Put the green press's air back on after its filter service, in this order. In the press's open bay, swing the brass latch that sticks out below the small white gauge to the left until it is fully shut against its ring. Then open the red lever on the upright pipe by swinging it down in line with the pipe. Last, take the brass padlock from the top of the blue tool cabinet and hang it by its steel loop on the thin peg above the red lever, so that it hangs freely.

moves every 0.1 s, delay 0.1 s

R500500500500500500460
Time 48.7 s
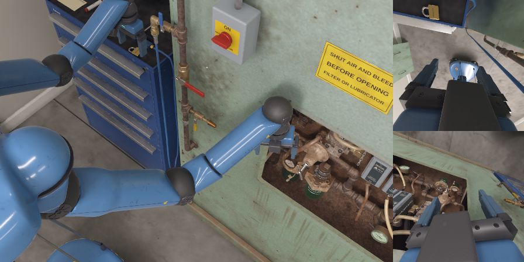C555 R560775416513599509403511521094e488749375 L444773527500600500576500435094e395740469

R501499500501497499460 L499500500501500499500
R503498501503493497460 L498499500503500497500
R504497502505490494500 L496499500505500496500
R505496503507487493500 L495499500506500495500
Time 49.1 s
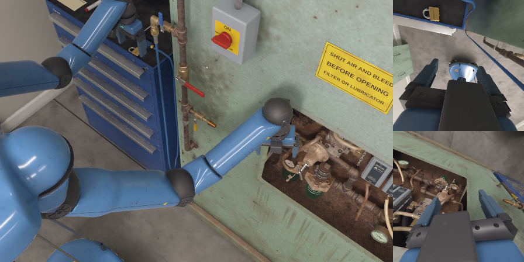C555 R561775417515598513402514515087e488750374 L444773527503600503576500435094e394742468

R505496503507486492460 L494499501507500494500
R505496503507486491460 L494499501507500494500
R505497504506486491473 L494499501508500494500
R506496504506487491500 L494499501508500494500
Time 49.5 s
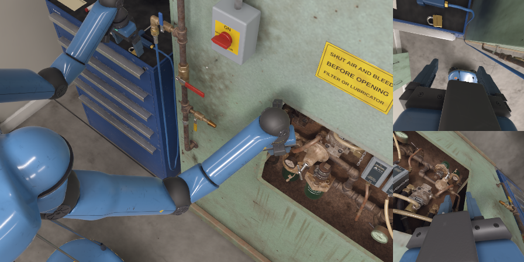C555 R563773418524593527403526495029e486754371 L441773527512598514576500435094e390749464

R506496503506487491500 L494499501507500493500
R506495503505487490500 L494499501507500493500
R506496503505487489500 L494499501508500494500
R506496503505488489500 L494499501508500494500
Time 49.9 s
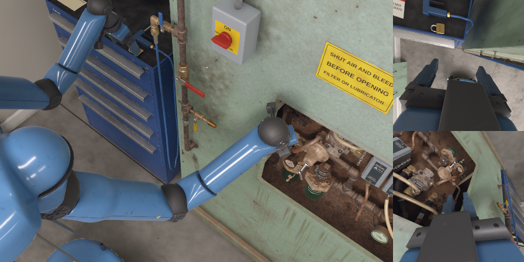C555 R566772420530587540411541479024e484757367 L439773528522594525576500435094e384756459

R505495503505488488500 L494498501508500494500
R505496503505488488500 L494498501507500494500
R506495503504489488500 L494499501507500493500
R506496503504489487500 L494499501508500493500
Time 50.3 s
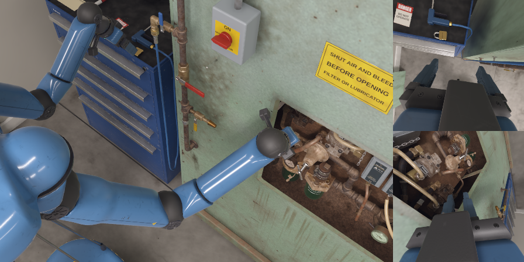C555 R568770421537577552425558467024e481760364 L436772528530588536576500435094e379762454

R505495503504489487500 L494498501508500494500
R505495502504490486500 L494498500507500494500
R505495502504490486500 L494498500507500494500
R505495503503490486500 L494498501506500495500
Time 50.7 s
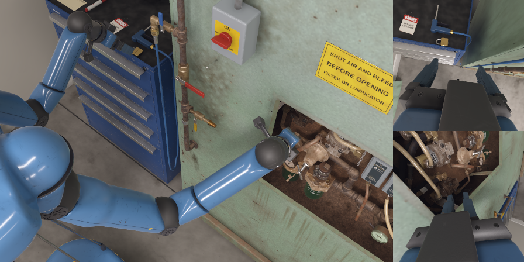C555 R571768422542566563445573460024e479763361 L434771529539580546576500435094e373768448

R505495503503492486500 L495499501505500495500
R505496502503493488500 L497499500505500496500
R504496502502494490500 L497499500504500497500
R502497501502495492500 L498499500503500497500
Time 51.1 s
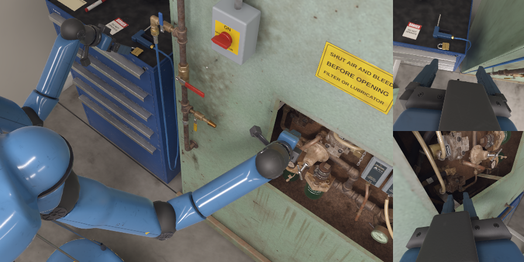C555 R573766423546554571466584458024e477764358 L432771529544573552576500435094e368771443

R501499501501497495500 L498499500502500498500
hold
hold
hold
L500501500
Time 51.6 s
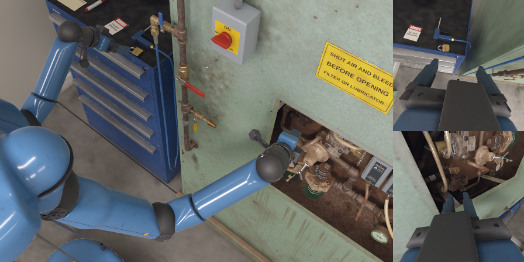C555 R574765424546550573473586458024e476765357 L431771529546571554576500435094e367772441

R500503499e499504500 L500504500e500504500
R500507499e499509500 L500507500e500508500
R500511500e499512500 L500510500e500512500
R500514500e499515500 L500514500e500515500
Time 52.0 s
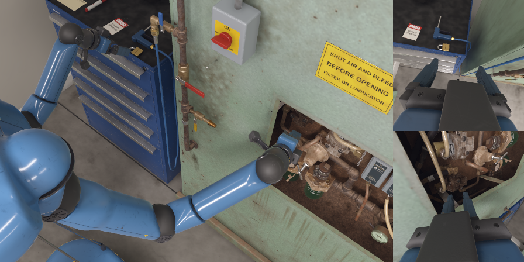C555 R574768424546550573473586458024e476767357 L431773529546571554576500435094e367774441

R500518500e499519500 L500518500e500518500
R500521500e499521500 L500521500e500521499
R500523500e498522500 L500523500e499522498
R500524500e498522499 L500525500e499522498
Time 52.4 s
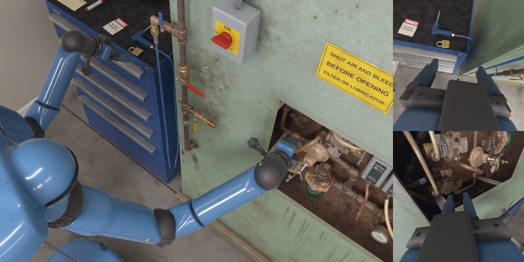C555 R574777424546550573473586458024e476774357 L431782529546571554576500435094e367782441

R500523500e498522499 L500523500e499521498
R500520500e499521500 L499520499e500520499
R500519500e499520500 L499519499e500520500
R500519500e499520500 L500519500e500520500
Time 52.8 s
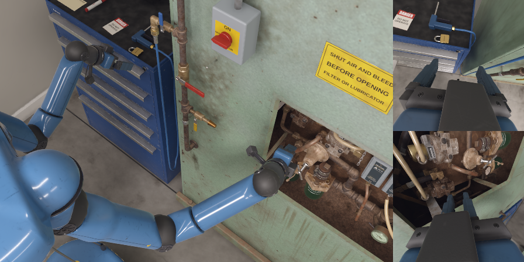C555 R574787424546550573473586458024e475784357 L431792529546571554576500435094e366791440

R499519500e499520500 L500520500e500520500
R499518500e499520500 L500519500e500520500
R500519500e499520500 L500520500e500520499
R500519500e500520500 L500519500e500520500
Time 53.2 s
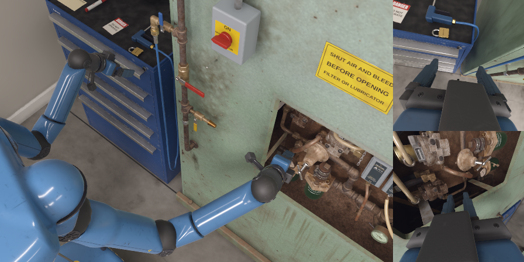C555 R574796424546550573473586458024e475793357 L431801529546571554576500435094e366800440

R500520500e499521500 L500520500e500521499
R500520499e500521500 L500519500e500521500
R500521499e499521500 L499521500e500521499
R500520500e499520500 L500520500e500520499
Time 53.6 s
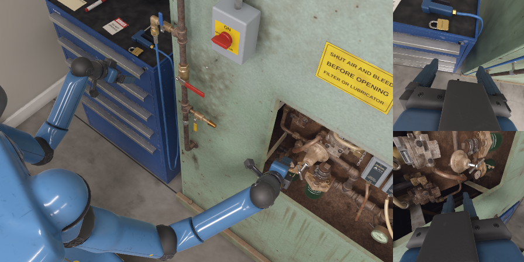C555 R574805424546550573473586458024e475802357 L431810529546571554576500435094e366809441

R500519500e500520500 L500519500e500520500
R500519500e499521500 L500520500e500520499
R500519500e499521500 L499520500e500521499
R500519500e500521500 L500518500e500520500
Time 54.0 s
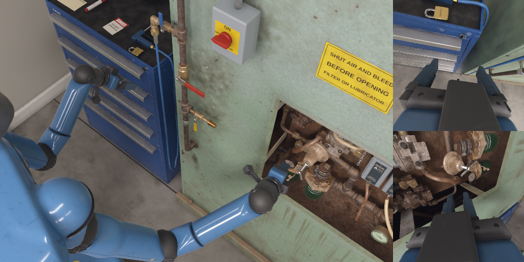C555 R574814424546550573473586458024e475811357 L431820529546571554576500435094e366818440

R500519500e499521500 L500519500e500520500
R500521500e499521500 L500521499e500521499
R500521500e499521500 L500521499e500521499
R500520500e499521500 L500520500e500521499
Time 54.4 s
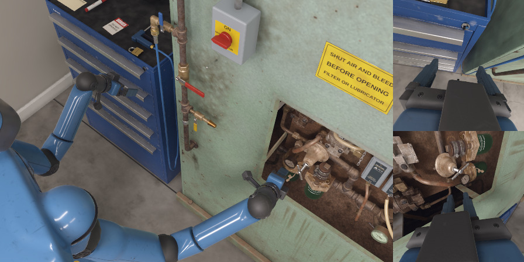C555 R574823424546550573473586458024e475820357 L431829529546571554576500435094e366827440

R500519500e499521500 L500520500e500520500
R499519500e499521500 L499519500e500520500
R499520500e499521500 L499520500e500520500
R500520500e499521500 L500520500e500520500
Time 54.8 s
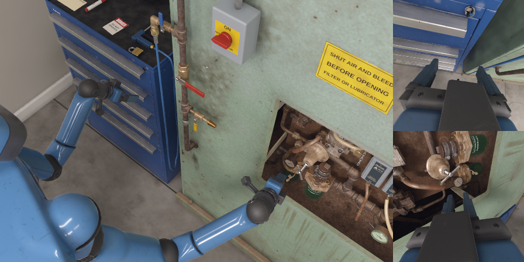C555 R574832424546550573473586458024e475829357 L431838529546571554576500435094e366837440

R500519499e500520500 L500519500e500520500
R500519499e500520500 L500519500e500520500
R500520500e499520500 L500519500e500520500
R500519500e499520500 L500519500e500520500
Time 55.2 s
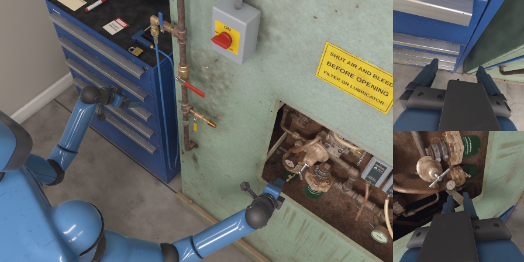C555 R574841424546550573473586458024e475838357 L431847529546571554576500435094e366846441

R500517500e500520500 L500517500e500520500
R500514500e501519500 L500514500e501519502
R500510500e501515500 L500511500e501515501
R500507500e500509500 L500507500e500509500
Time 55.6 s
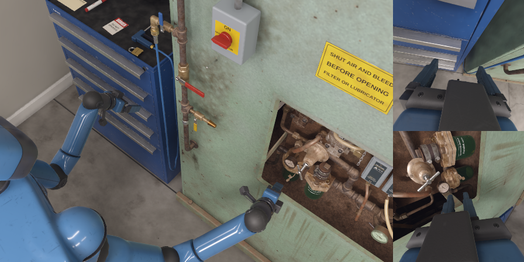C555 R574849424546550573473586458024e476847357 L431854529546571554576500435094e367854441

hold
hold
R503508505504500497500
R506517512509500494500
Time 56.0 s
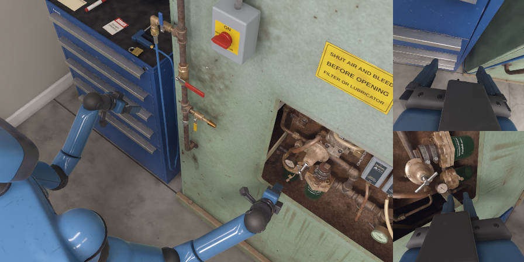C555 R574850424547549573474587458024e476849358 L431855529546571554576500435094e367856441

R508521515511500493500 L500501500
R509522516512500492500
R509523516513500492500
R509522516513500492500
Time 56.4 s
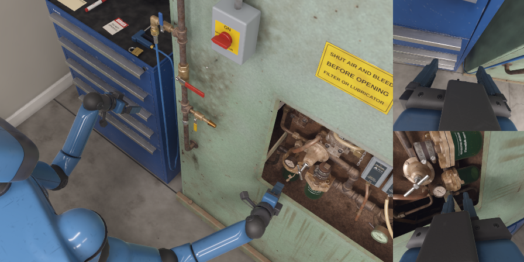C555 R578860431551531581484595474024e473851357 L431855529546571554576500435094e367856441

R510518516510500493500
R510515515508500495500
R510510515505501497500
R510507515502501498500
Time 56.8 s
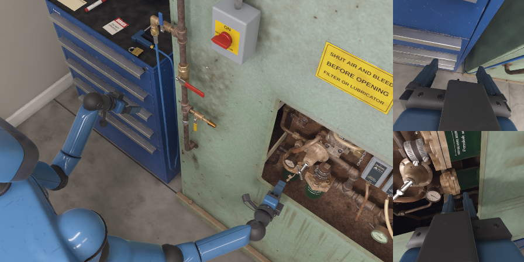C555 R582867438553514584492599488024e477848360 L431855529546571554576500435094e367856441

R509503514501500499500
R507502512
R504501507
hold
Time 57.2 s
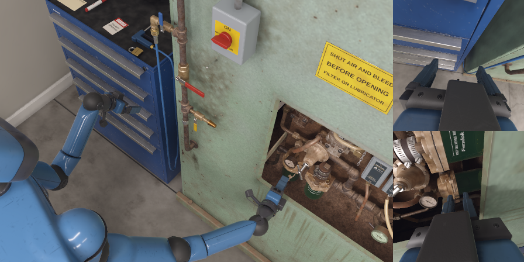C555 R586869444553512584494599490024e483843364 L431855529546571554576500435094e367856441

hold
hold
hold
R500500500500500500476
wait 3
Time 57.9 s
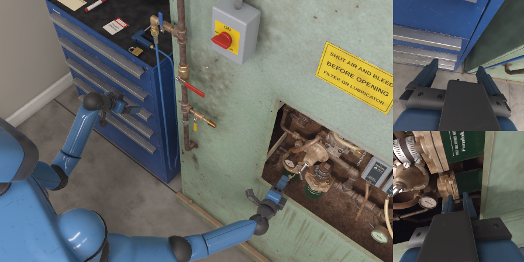C555 R586869444553512584494599490024e483842365 L431855529546571554576500435094e367856441

hold
hold
R498502501
R495502507
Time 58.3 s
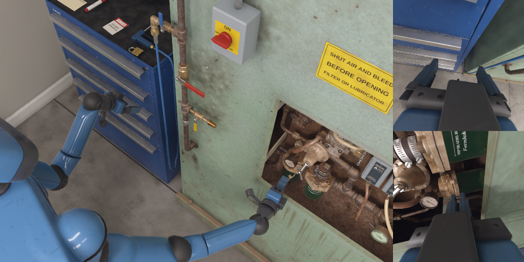C555 R586868444554511584494599490011e483842365 L431855529546571554576500435094e367856441

R491502515
R490502522
R493502525 L500501501
R499502526 L500501501
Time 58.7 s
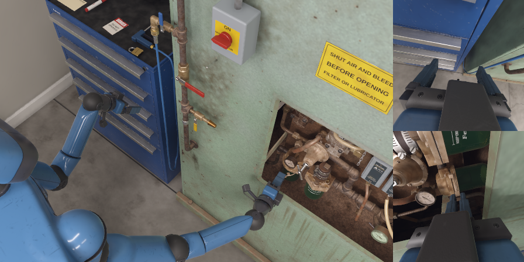C555 R583868450554511583494599491011e482843367 L431855529546571554576500435094e367856441

R503502522
R504502515
R504502511 L501500500
R504502508
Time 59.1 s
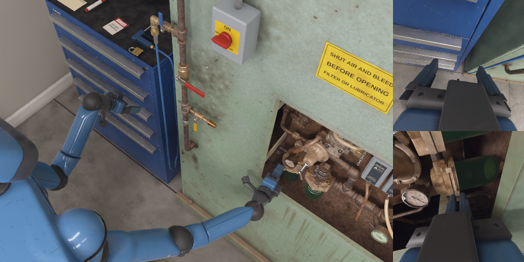C555 R584868458554511583494599491011e485838372 L431855529546571554576500435094e367856441

R504502507
R504502506 L501501501
hold
R502502502
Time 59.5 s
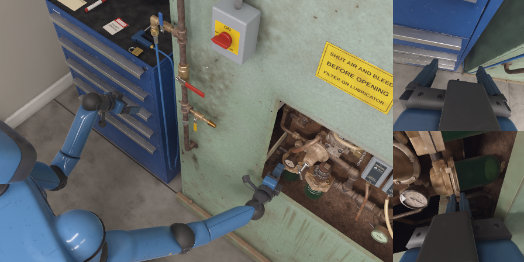C555 R584868458554511584494599491011e487836373 L431855528546571554576500435094e367856441

R501502499
R500502499 L501501501
hold
R500502501
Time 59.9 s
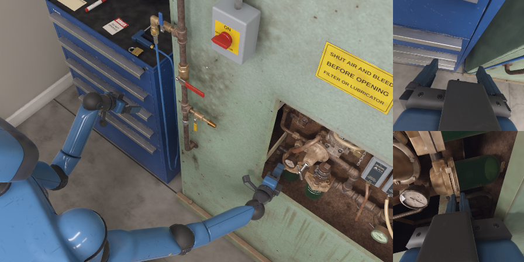C555 R584868458554511584494599491011e486837373 L431855529546571554576500435094e367856441

hold
R500502501499500500513
hold
R500502500
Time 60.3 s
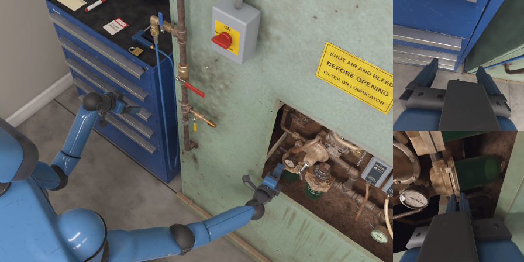C555 R584868458554511584494599491011e486837373 L431855529546571554576500435094e367856441

hold
hold
hold
R499498498
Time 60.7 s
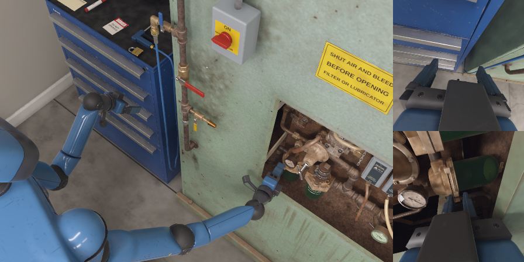C555 R584869458554512584494599490024e486837373 L431855529546571554576500435094e367856441

R493497489
R486496479499499500500
R480492476496499498500
R476486477492499497500
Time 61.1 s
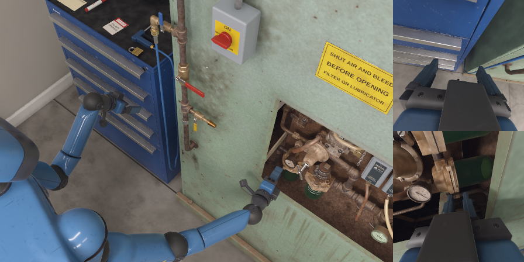C555 R580868452553513584494599488024e480843368 L431855529546571554576500435094e367856441

R474483479488498496500
R473480480485498494500
R473479482484498494500
R473477483484497494500
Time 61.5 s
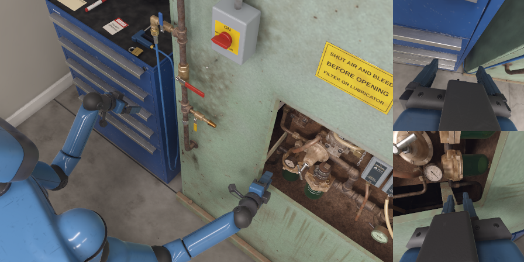C555 R568860443553526581502595469024e467853361 L431855529546571554576500435094e367856441

R473471487485496492500
R473466493486496490500
R474461500489496489500
R476456506491495488500
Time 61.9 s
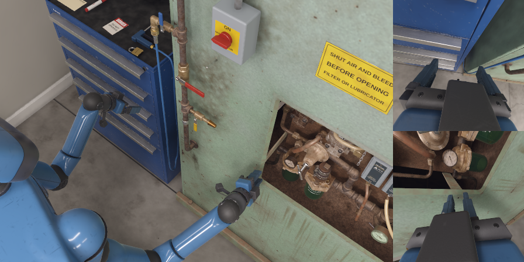C555 R556846438553536576515585449024e461857358 L431855529546571554576500435094e367856441

R477455508491494488500
R477454509492494488500
R477455508492494487500
R477455508492494487500
